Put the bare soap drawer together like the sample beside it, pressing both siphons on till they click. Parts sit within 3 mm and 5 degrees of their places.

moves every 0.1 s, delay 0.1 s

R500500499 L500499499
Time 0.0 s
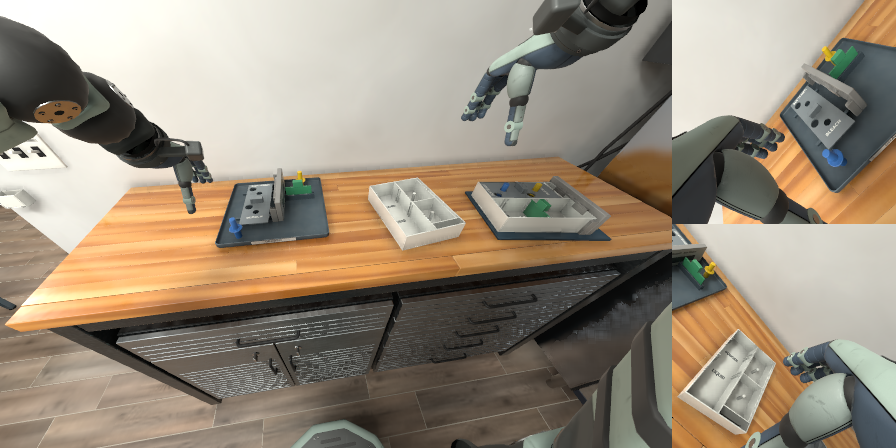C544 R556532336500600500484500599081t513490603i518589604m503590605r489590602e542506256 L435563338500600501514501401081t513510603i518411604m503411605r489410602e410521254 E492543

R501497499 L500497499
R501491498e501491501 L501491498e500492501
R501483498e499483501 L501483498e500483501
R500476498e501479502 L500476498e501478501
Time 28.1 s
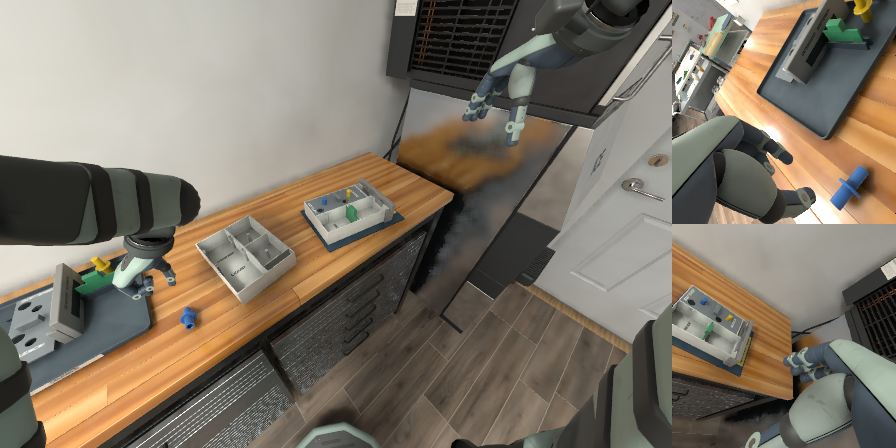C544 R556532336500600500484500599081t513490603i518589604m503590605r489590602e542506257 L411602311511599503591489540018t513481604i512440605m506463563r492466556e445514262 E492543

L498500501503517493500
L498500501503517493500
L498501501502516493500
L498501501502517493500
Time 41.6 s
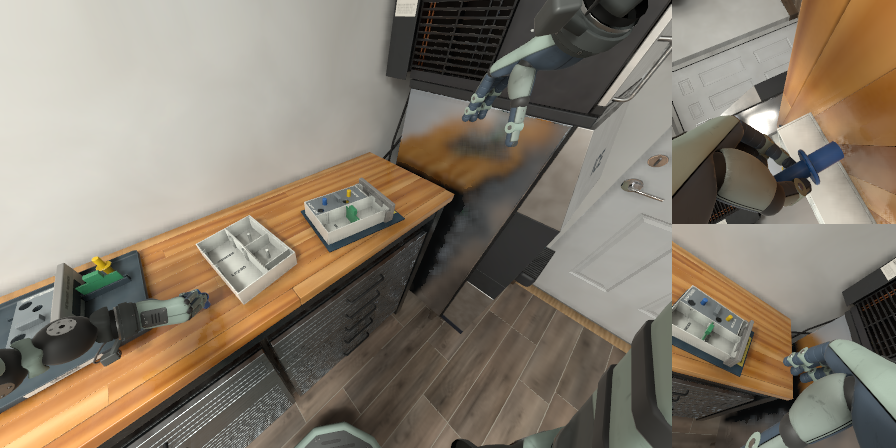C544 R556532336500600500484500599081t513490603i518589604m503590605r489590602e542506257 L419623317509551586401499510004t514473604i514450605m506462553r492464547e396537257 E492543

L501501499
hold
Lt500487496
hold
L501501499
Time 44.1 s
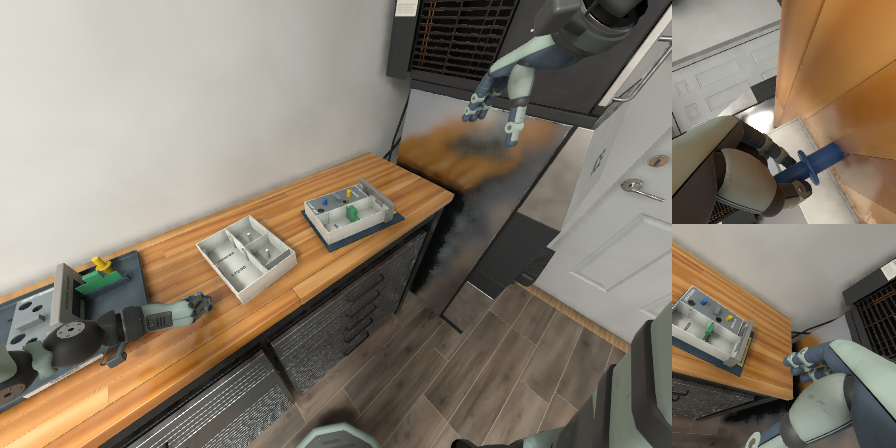C544 R556532336500600500484500599081t513490603i518589604m503590605r489590602e542506257 L419626317508551586401499510008t513475605i513447605m506462553r492464547e395540259 E492543

Lt500509500i500491500m500500505r500501504
Lm500500505r500501504
Lm499500505r500501505
Lm499501504r500501504
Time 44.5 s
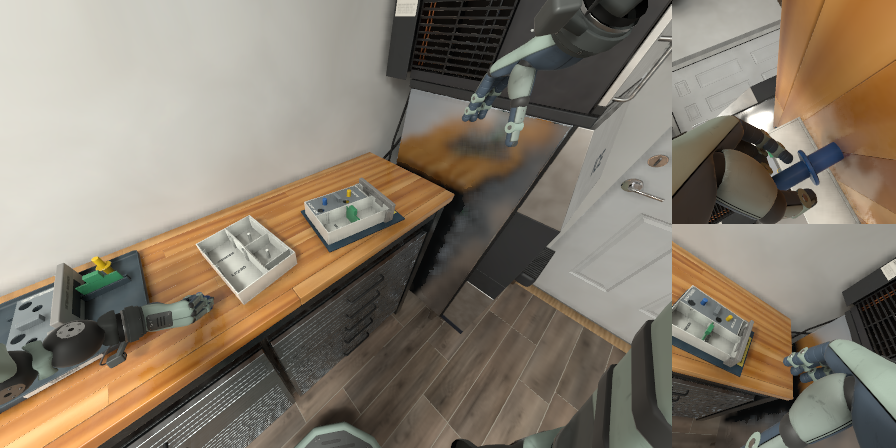C544 R556532336500600500484500599081t513490603i518589604m503590605r489590602e542506257 L419626317508551586401499510020t513483605i513438605m506462558r492465551e394540259 E492543

L501497498m500501504r500501504
L501491494r500500502
L501486491i499500500
L500483491
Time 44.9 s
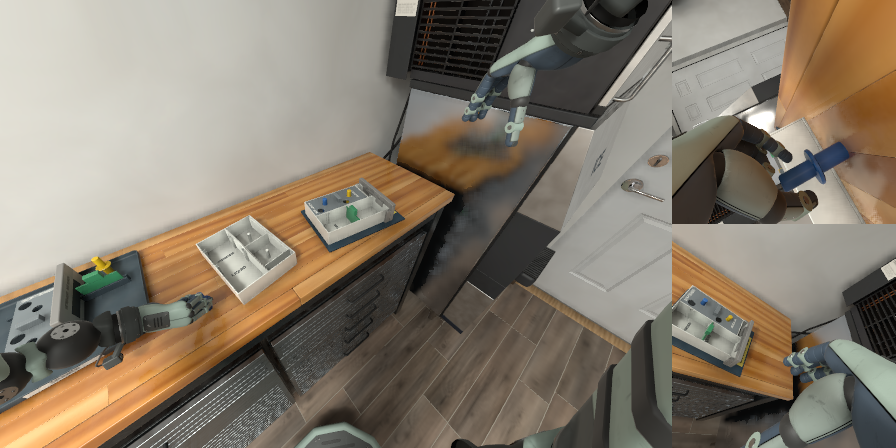C544 R556532336500600500484500599081t513490603i518589604m503590605r489590602e542506257 L419623315508551586401499510021t513484605i513438605m506464562r492466555e396537257 E492543

L500481492
L501475494
L501470497499500500500
L501470498496500501500
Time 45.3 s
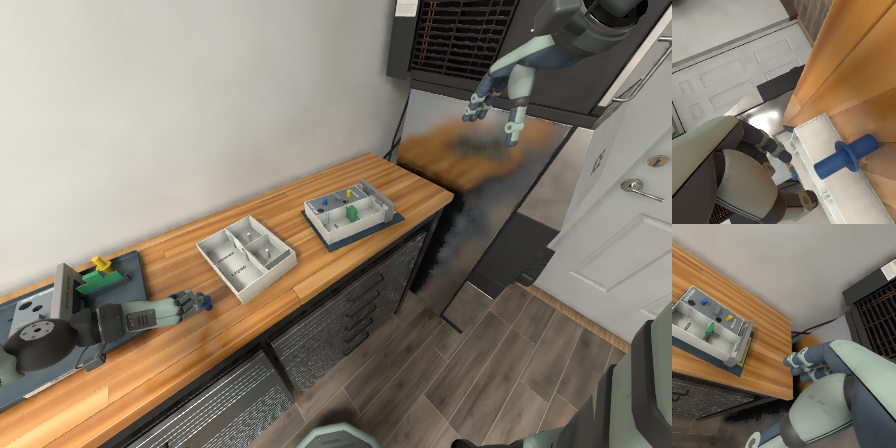C544 R556532336500600500484500599081t513490603i518589604m503590605r489590602e542506257 L419614313508551586401498510021t513484605i512438605m506464562r492466555e399531254 E492543

L501475499491500501500
L501484501486501501500
L501491502483501502500
L501494501481500502500
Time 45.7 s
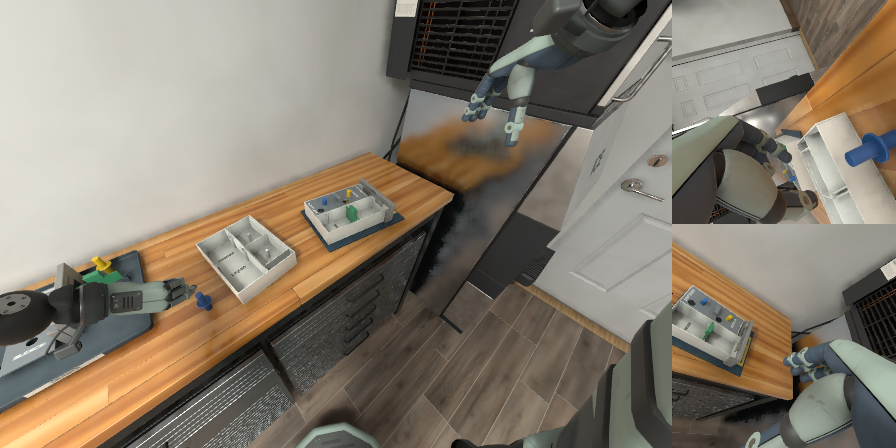C544 R556532337500600500484500599081t513490603i518589604m503590605r489590602e542506257 L418606313507567574401498511021t513484605i512438605m506464562r492466555e410520251 E492543

L501495501481500502500
L501494501481500502500
L501494501481500502500
L501495501482500502500
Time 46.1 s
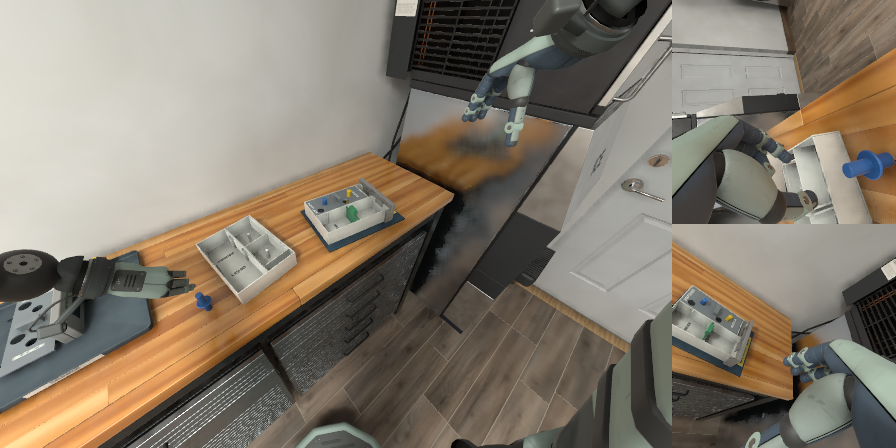C544 R556532337500600500484500599081t513490603i518589604m503590605r489590602e542506257 L419604313505584554401499512021t513484605i512438605m506464562r492466555e415518253 E492543

L501495501482500501500
L501495501481500502500
L501496501481500502500
L501496502481500502500
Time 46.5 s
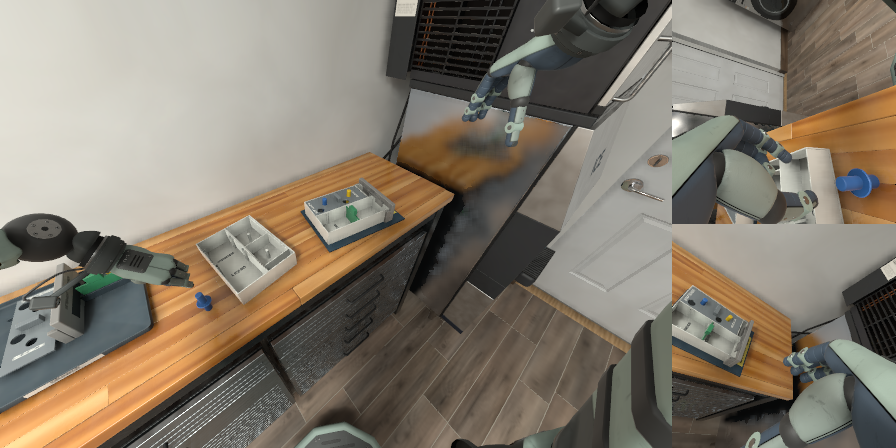C544 R556532336500600500484500599081t513490603i518589604m503590605r489590602e542506257 L419603313502597524401500512021t513484605i512438605m506464562r492466555e416520258 E492543

L500496501482500502500
L501496500485500501500
L501497500489500501500
hold
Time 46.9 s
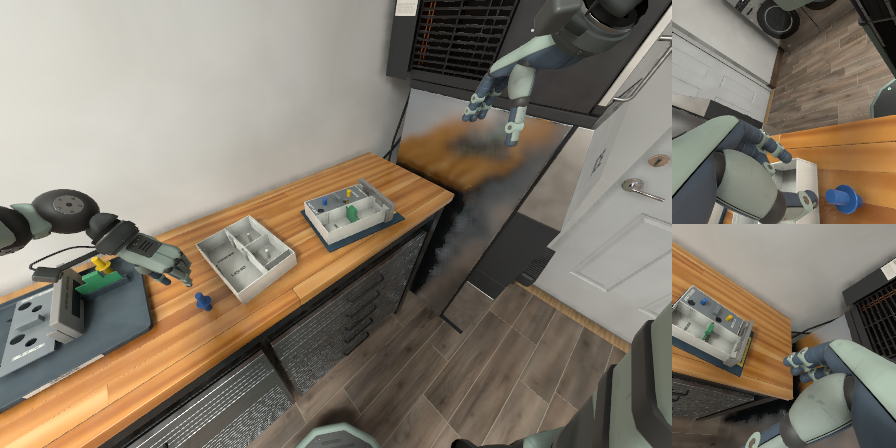C544 R556532336500600500484500599081t513490603i518589604m503590605r489590602e542506256 L419601313501600503401500512021t513484605i512438605m506464562r492466555e413524260 E492543

hold
hold
L501499499500500500500
hold
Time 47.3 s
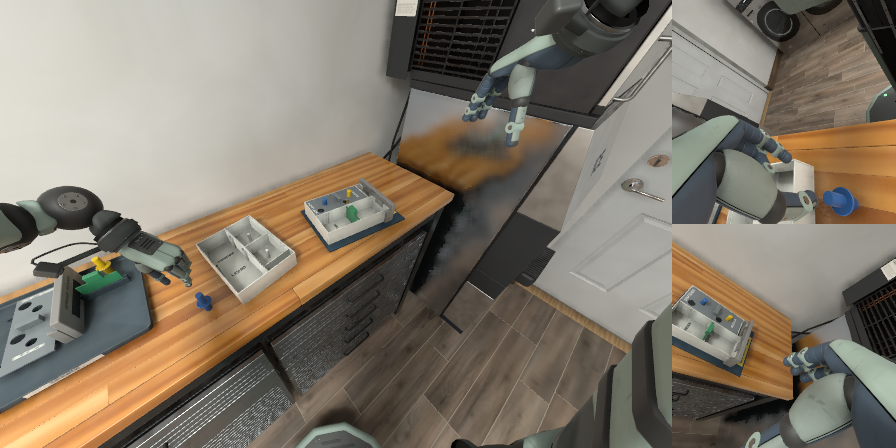C544 R556532336500600500484500599081t513490603i518589604m503590605r489590602e542506257 L418601313500600500401500512021t513484605i512438605m506464562r492466555e411525261 E492543

Lt500501500i500498500m500500501
Lt499508501i501490501m499498513r500501507
Lt500517501i503481501m498485532r499496527
Lt500523499i504478499m498458540r498470545
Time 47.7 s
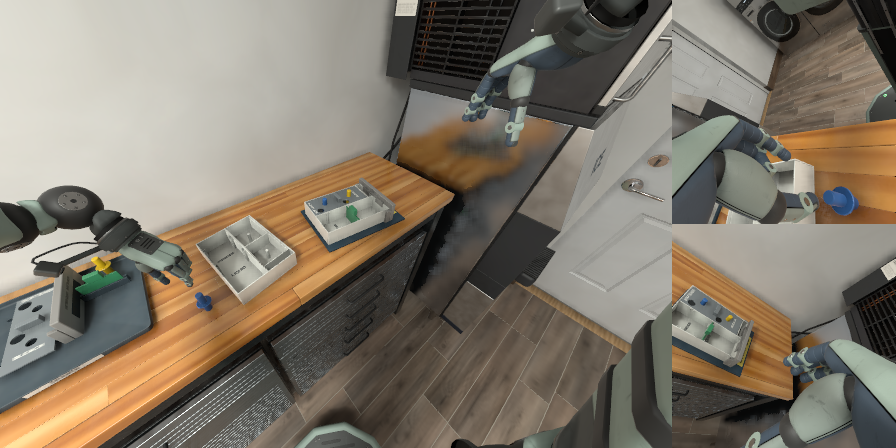C544 R556532336500600500484500599081t513490603i518589604m503590605r489590602e542506257 L418601313500600500401500512028t512488605i513432606m505464570r492467559e411525261 E492543

Lt500519498i504483498m499451529r496446538
Li503491498m500464512r498448520
Lm500480501r500472503
Lr501488498
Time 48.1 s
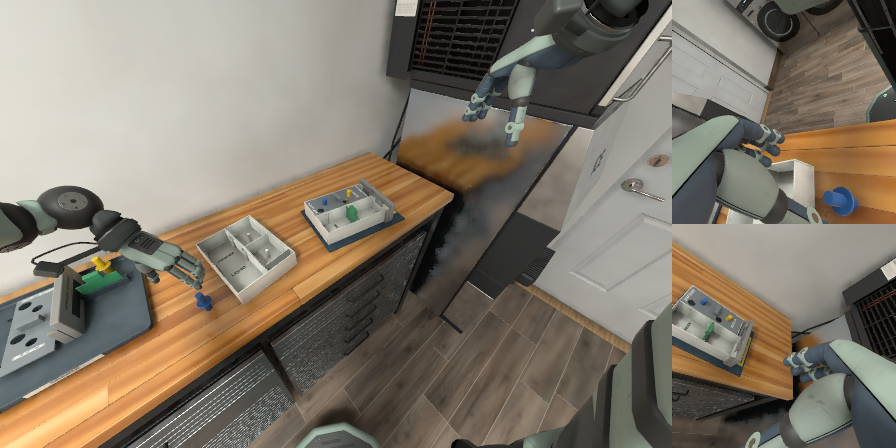C544 R556532336500600500484500599081t513490603i518589604m503590605r489590602e542506257 L418601313500600500401500512081t512510604i517411604m503415606r489415603e411525261 E492543

Li500501500m500500499r501497499
L502501501500503500500t500497501i500504501m500506500r500502499
L502502505500507500500t500493501i500507501m500510500r500507500
L502503508500509500500t500490501i500509501m500511500r500510500
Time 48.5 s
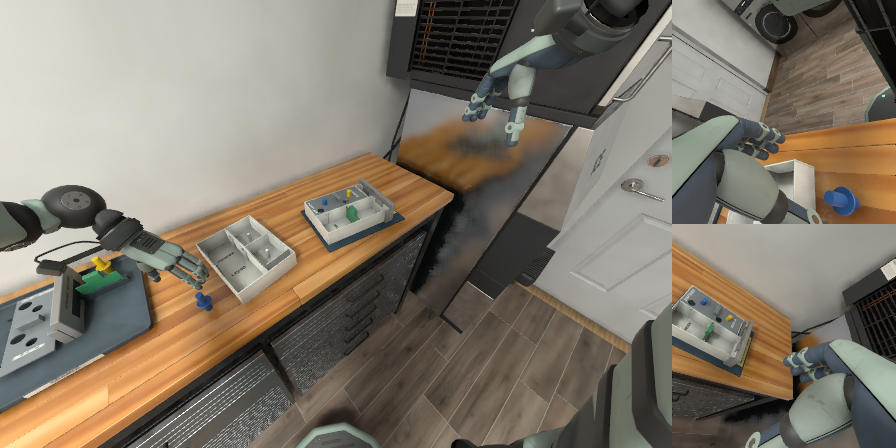C544 R556532336500600500484500599081t513490603i518589604m503590605r489590602e542506257 L419602314500600500401500515081t512509604i518414605m503416605r489414602e411526262 E492543

L502505508500510500500t500489500i500511500m500511500r500511500
L502506507500511500500t500489500i500511500m500511500r500511500
L502506506500511500500t500489500i500511500m500511500r500511500
L502506504500508500500t500489500i500511500m500505500r500510500
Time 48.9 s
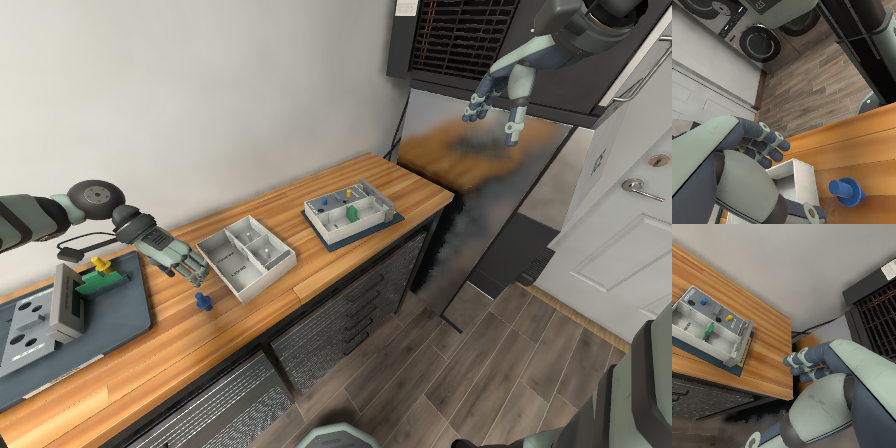C544 R556532336500600500484500599081t513490603i518589604m503590605r489590602e542506256 L419604318500600500405500530055t512496605i517427605m503429605r489427602e409531267 E492543

L502507503500504500500t500495500i500504500m500505500r500505500
L502508502t500496500i500504500r500504500
L502509502t500497500
L501509501i500503500
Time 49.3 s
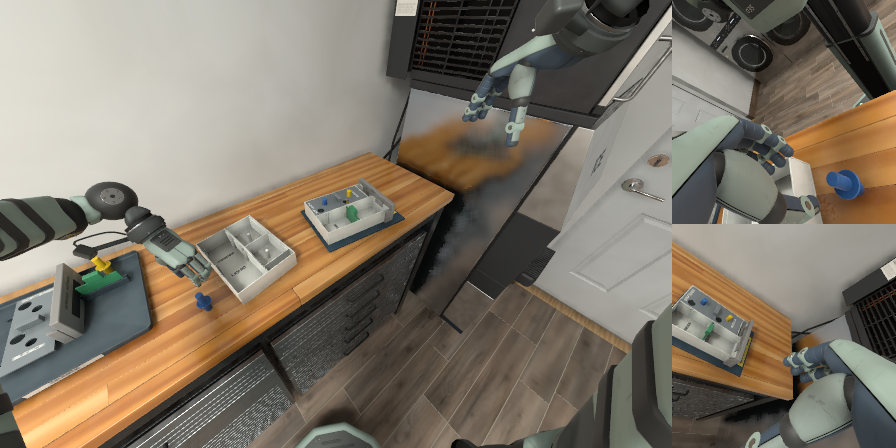C544 R556532336500600500484500599081t513490603i518589604m503590605r489590602e542506256 L420608320500600499407500536041t512488605i517435605m504435605r489435602e409535271 E492543

L501510500t500501500i500501500
L501509499t500499500
L501509498
L501506498
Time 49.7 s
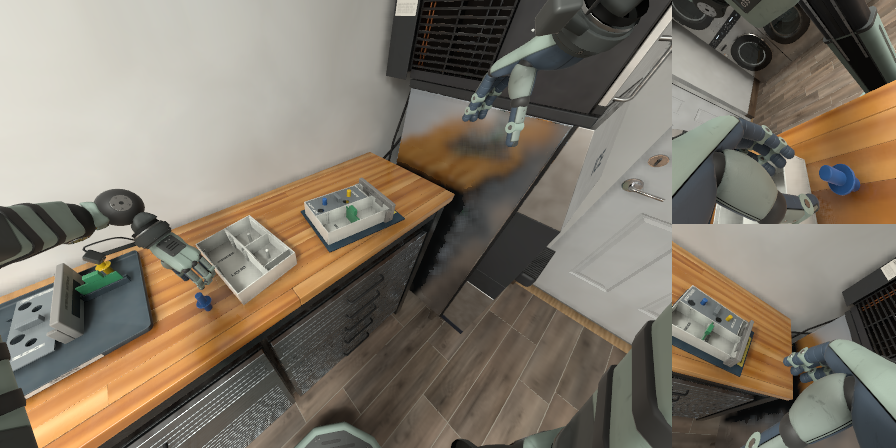C544 R556532336500600500484500599081t513490603i518589604m503590605r489590602e542506256 L420613320500600499407501536038t512486605i517436606m504436605r489436602e410537273 E492543

hold
hold
L499505494501501500500t500499500i500501500m500501500r500501500
L498511490r500503500
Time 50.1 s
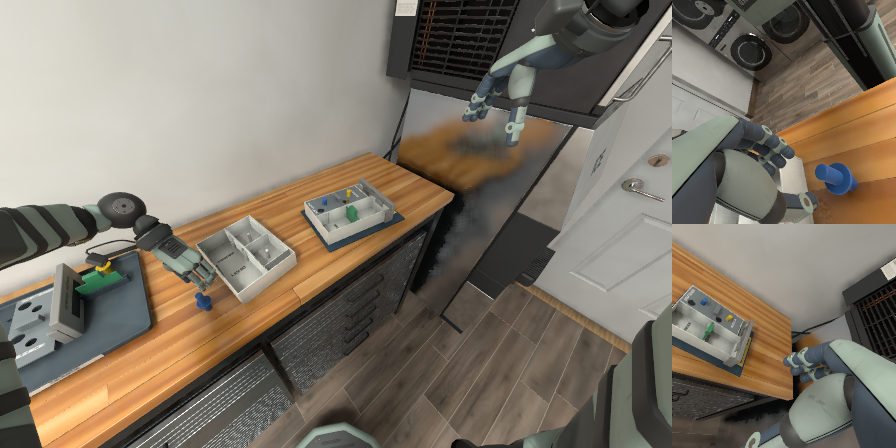C544 R556532336500600500484500599081t513490603i518589604m503590605r489590602e542506256 L419614320500600500407500536037t512486605i517436606m504436605r489436602e410538274 E492543

L498516491501500501500t500495499i500503499m500502499
L499519493t500499500i500502500m500502500r500501500
L501518496t500498500m500501500r500501500
L501515498t501494499i500504500m500502500
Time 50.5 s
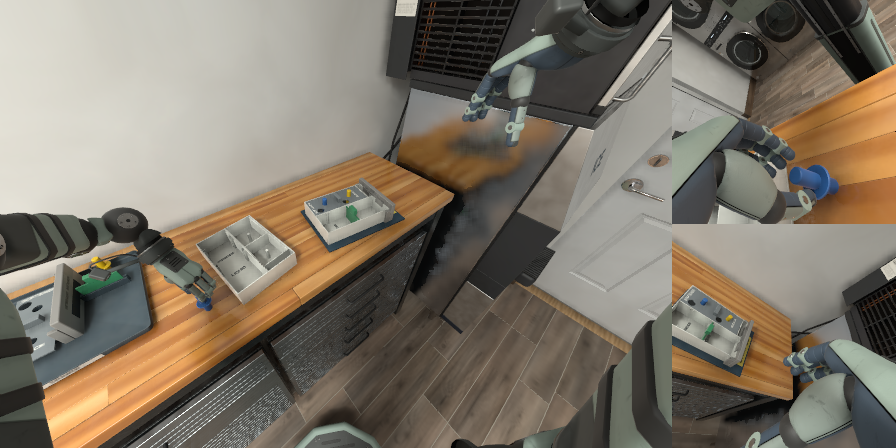C544 R556532336500600500484500599081t513490603i518589604m503590605r489590602e542506257 L419622317500600501407500537033t512483604i517439605m504438605r489438602e414538277 E492543

L500512499t500499500i500501500m499500500
L500509499t500495499i500503499m500502499r500505500
L501504498t500501500i500501500m500501500r500502500
L501501498t500497500i500504500m500504500r500504500
